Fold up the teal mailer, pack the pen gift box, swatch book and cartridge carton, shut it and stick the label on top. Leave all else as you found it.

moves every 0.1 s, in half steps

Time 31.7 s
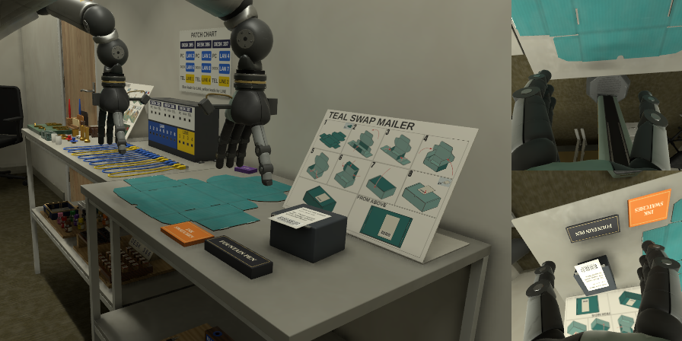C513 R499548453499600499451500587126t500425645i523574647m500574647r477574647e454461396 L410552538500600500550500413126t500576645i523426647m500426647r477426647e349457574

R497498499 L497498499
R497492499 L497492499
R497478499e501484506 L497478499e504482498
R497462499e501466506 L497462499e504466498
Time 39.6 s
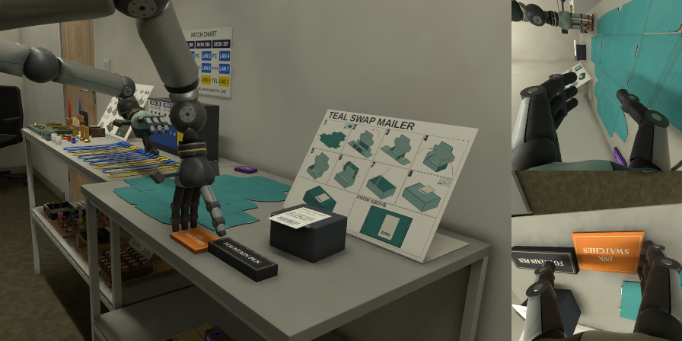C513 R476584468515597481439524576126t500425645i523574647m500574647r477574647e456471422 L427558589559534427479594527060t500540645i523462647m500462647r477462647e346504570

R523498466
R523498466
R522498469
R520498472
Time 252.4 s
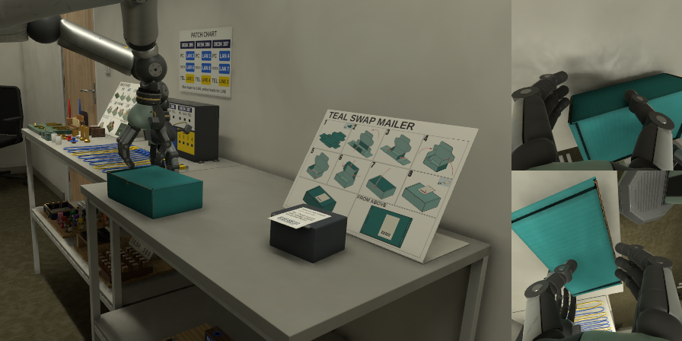C513 R432561525489599510411495454055t500462645i523534646m500534646r477534646e450462448 L441575565520597486551478417085t500553645i523450647m500450647r477449647e356476559

R531478478536566500500t500512500i500488500m500488500r500488500 L504434503499482503500i500504500
R528478479536566500500t500512500i500494500m500494500r500490500 L497430499498462505500t500497500i500505500m500505500r500505500
R528478479536566500500t500505500i500496500m500496500r500495500e531518415 L489442492496436511500m500505500r500505500
R526480480536564500500t500505500i500497500m500497500r500497500e521516431 L481462485496414515500t500497500i500505500m500505500r500505500
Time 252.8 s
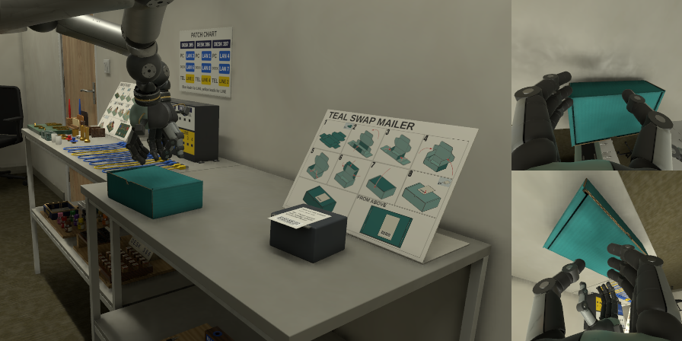C513 R440557521502592538400501501033t500474645i523524646m500524646r477523646e460466427 L441562565519598490573479435076t500549645i523455647m500456647r477455647e355470559

R528482479536566500500t500503499i500498500m500498500e516516443 L479474479497404517500t500497500i500505500m500505500r500505500
R530482479537568502500t500510497i500495499m500495499r500496499 L479476479496402515500t500496500i500505500m500505500r500505500
R534486474539570512500t500502500i500499500m500499500r500499500 L480476479495402516500t500496500i500505500m500505500r500505500
R538488468543570523500t500505499i500498500m500498500r500497500 L479476481495404516500i500505500m500505500r500505500e528486470
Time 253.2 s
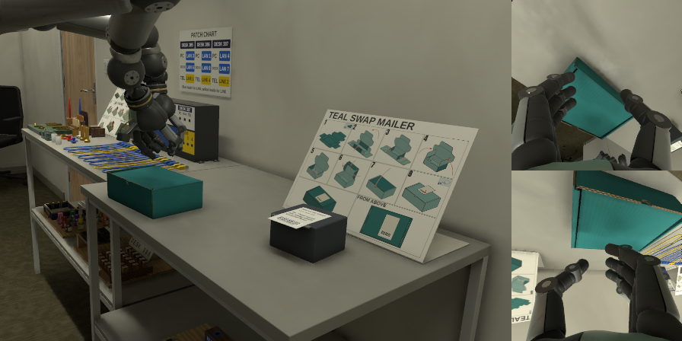C513 R447553517523580556413491549024t500479644i523521646m500521646r477520646e463471415 L437556561511599498599489500067t500546645i523460647m500461647r477461647e356469557

R544494458547570537500t500498502i500501501m500500501r500501501 L481476480496402518500t500496500i500505500m500505500r500505500e529466459
R546500450551564548500t500498501 L481474480496408515500t500495500i500505500m500505500r500505500e526468462
R546506445554558558500 L485478483497426513500i500505500m500505500r500505500e522482469
R548508445554552563500r500501500 L486486489498448510500t500495500i500505500m500505500r500505500e517490476
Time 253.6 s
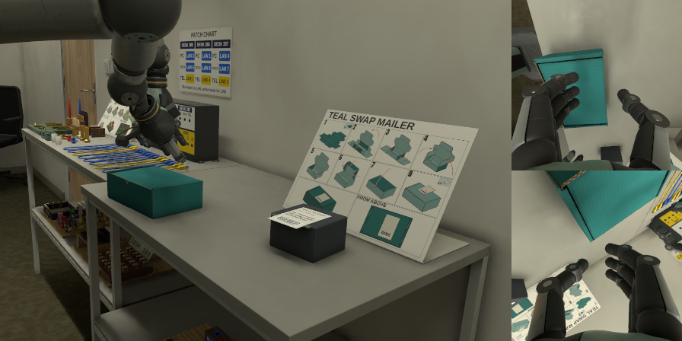C513 R457553508529566569457444571025t500478645i523521647m500521647r477521647e464483389 L433552557500600499579501561057t500541645i523466647m500466647r477466647e360463551

R547510443554548563500 L491492496498474505500t500495500i500505500m500505500r500505500e513498485
R552512438555546560500 L494498501t500495500i500505500m500505500r500505500
R559516426553540552500 Lt500495500i500506500m500505500r500505500
R568520412547534539500 Lt500495500i500506500m500506500r500506500
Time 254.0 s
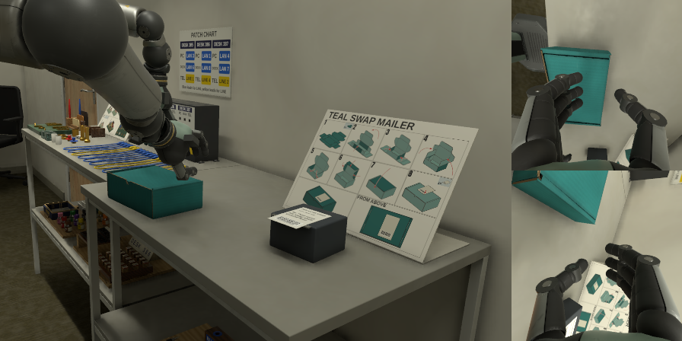C513 R469556494529549582512413548026t500477645i523522647m500521647r477521647e454494362 L433551557498600498571503570047t500537645i523471647m500472647r477472647e361462549

R571522404535522521500 Lt500495500i500506500m500506500r500506500
R570524402525510505500 Lt500495500i500506500m500506500r500506500
R570526402518502496500 Lt500495500i500506500m500506500r500506500
R568524408513500489500 Lt500495500i500506500m500506500r500506500
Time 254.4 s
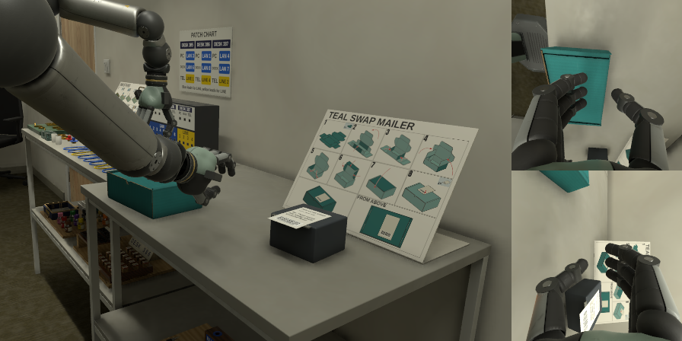C513 R485561473535535587524407528026t500477645i523522647m500521647r477521647e443494348 L433551557498600498571503570035t500532645i523478647m500478647r477478647e361462549

R569524405512500487500 Lt500494500i500506500m500506500r500506500
R570526402510500488500 Lt500494500i500506500m500506500r500506500
R570526402510500488500 Lt500494500i500506500m500506500r500506500
R570526407512500487500 Lt500494500i500506500m500506500r500506500
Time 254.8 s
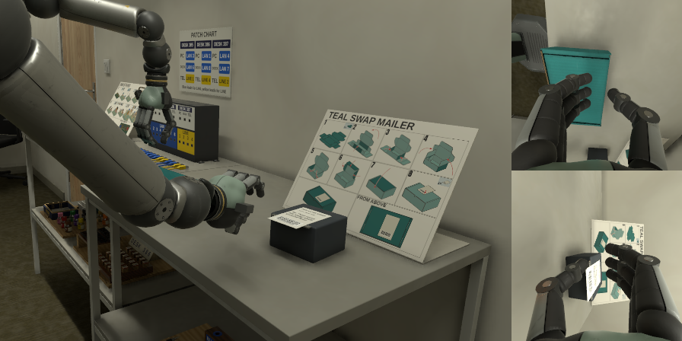C513 R501566452537525589516403520026t500477645i523522647m500521647r477521647e440494345 L433551557498600498571503570023t500525645i523485647m500485647r477485647e361462549

R566528418513500489500 Lt500494500i500506500m500506500r500506500
R562526436513500487500 Lt500494500i500506500m500506500r500506500
R543524479513500487500 Lt500494500i500506500m500506500r500506500
R521520516512502487500e539548561 Lt500494500i500506500m500506500r500506500
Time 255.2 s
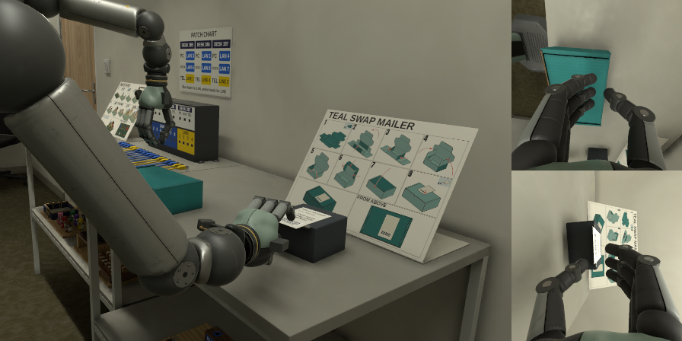C513 R514572439538513592507401511026t500477645i523522647m500521647r477521647e446501352 L433551557498600498571503570010t500519645i523491647m500492647r477492647e361462549

R507510523507502492500e526532543 Lt500494500
Re507512514 Lt500494500
Lt500494499
Lt500494500
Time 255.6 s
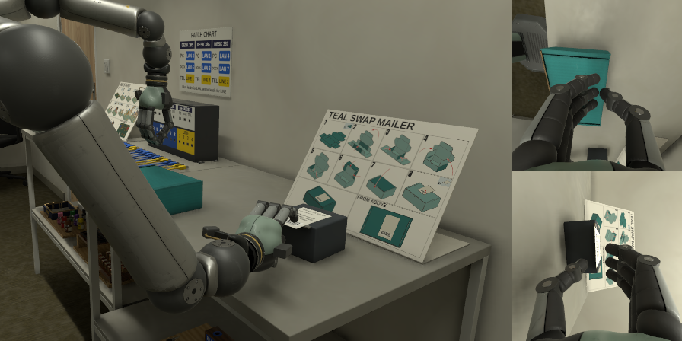C513 R515574442539509592504400508026t500477645i523522647m500521647r477521647e449505357 L433551557498600498571503570000t500513645i523495647m500496647r477496647e361462549

Lt500495500
Lt500495500
R497496504 L496500502t500497499i500502499m500502499r500501499
R496496506 L496500502t500496498m500503498r500502499
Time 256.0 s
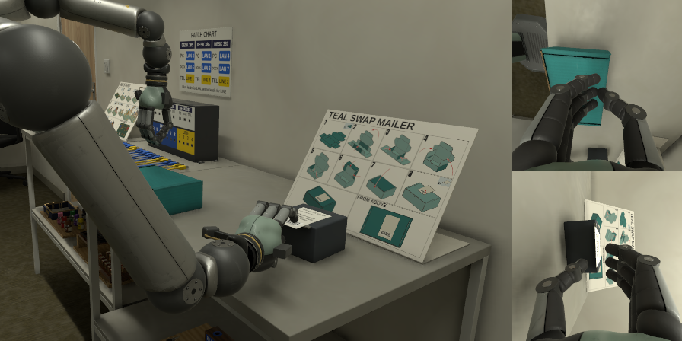C513 R515574442539509592504400508026t500477645i523522647m500521647r477521647e449505357 L433551557498600498571503570000t500509646i523496647m500494648r477496647e361462549

Lt500497498
hold
hold
R504498516
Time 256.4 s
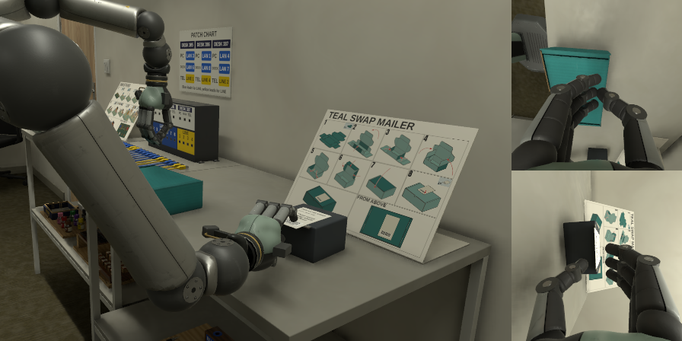C513 R515574443539509592504400508026t500477645i523522647m500521647r477521647e449505357 L433551557498600498571503570000t500509645i523497646m500494647r477497646e361462549

R509498531
R513498540 L496500502
R512498537
R508498530
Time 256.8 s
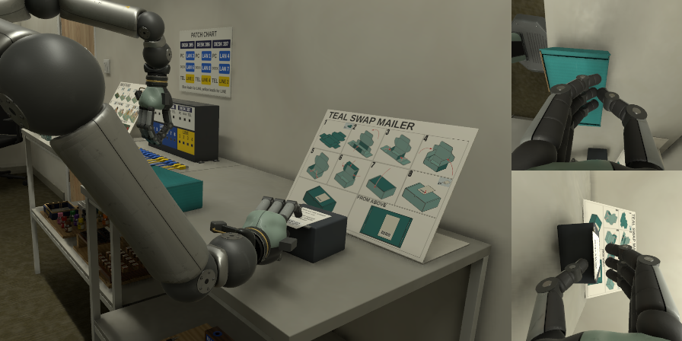C513 R518574450539509592503400508026t500477645i523522647m500521647r477521647e451507361 L433551557498600498571503570000t500509645i523497646m500494647r477497646e361462549

R506498521
hold
hold
hold
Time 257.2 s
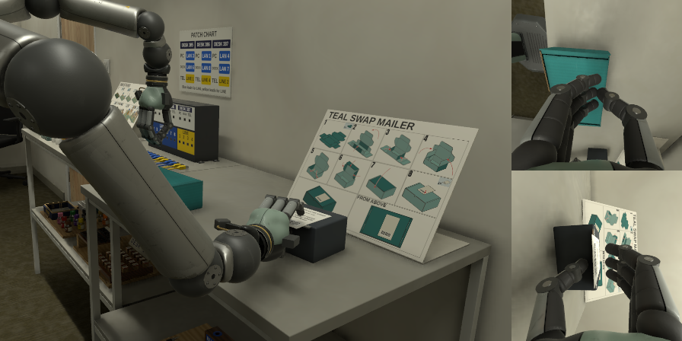C513 R519574453539509592503400508026t500477645i523522647m500521647r477521647e452507362 L433551557498600498571503570000t500509645i523497646m500494647r477497646e361462549

Rt500504500i500496500m500496500r500496500
R498496501t500505500i500495500m500494500r500495500
Rt500505500i500494500r500495500
Rt500505500i500494500m500494500r500495500
Rt500505500i500494500m500494500r500495500
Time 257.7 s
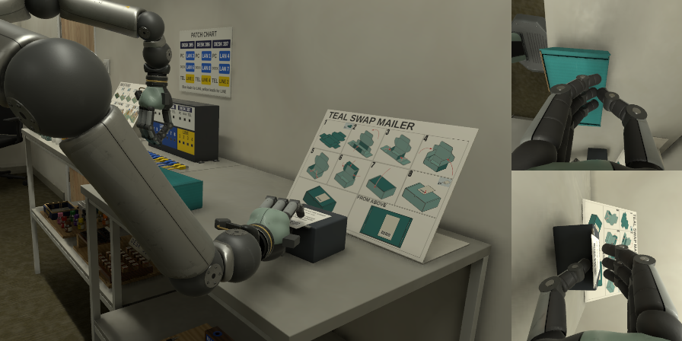C513 R519574453539509592503400508015t500482645i523516647m500515647r477516647e452507362 L433551557498600498571503570000t500509645i523497646m500494647r477497646e361462549

Rt500505500i500494500m500494500r500495500
Rt500505500i500494500m500494500r500495500
Rt500505500i500494500m500494500r500495500
Rt500505500i500494500m500494500r500494500
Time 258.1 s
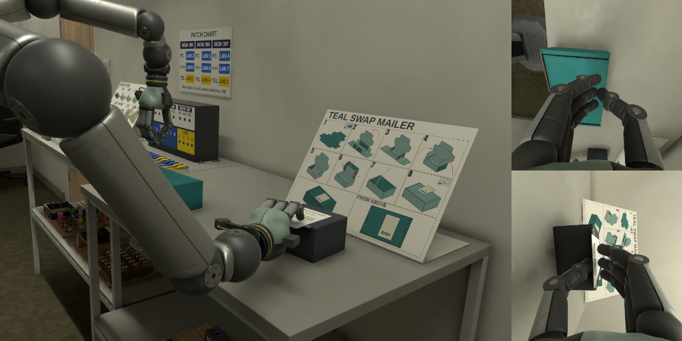C513 R519574453539509592503400508003t500487645i523509647m500508647r477511647e452507362 L433551557498600498571503570000t500509645i523497646m500494647r477497646e361462549

Rt500505500i500495500r500494500
Rt500505500r500495500
Rt500501499i500498499m500498499r500499499
Rt500504498i500496498m500496498r500499499 Lm500503499
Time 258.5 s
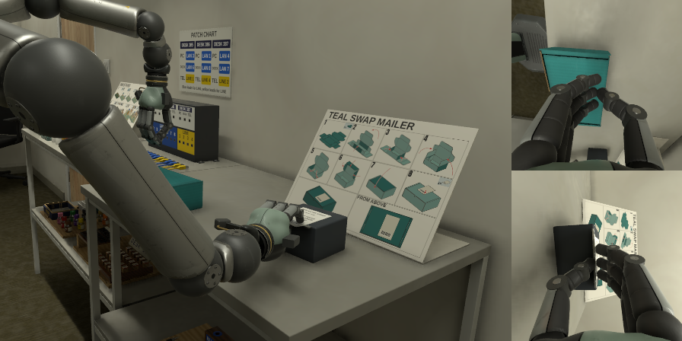C513 R519574453539509592504400508000t500490646i523507648m500506648r477506647e452507362 L433551557498600498571503570000t500509645i523497646m500494647r477497646e361462549

R496498502t500507496i500495497m500494497r500498498
Rt500509496r500497499
Ri500495498r500497499
Ri500496499m500494498r500497499
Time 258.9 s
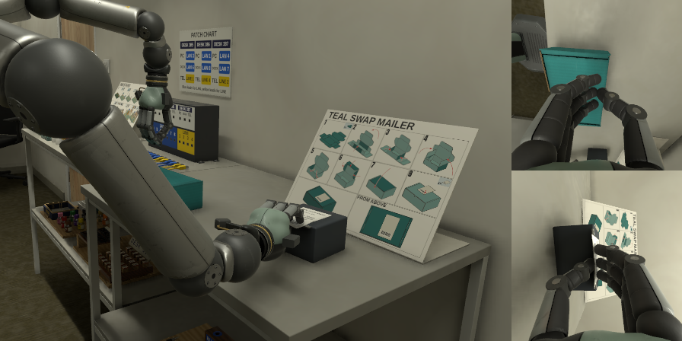C513 R519574453539509592503400508000t500491645i523505646m500505647r477505646e452507362 L433551557498600498571503570000t500509645i523497646m500494647r477497646e361462549

R495498498
hold
R495498498
hold
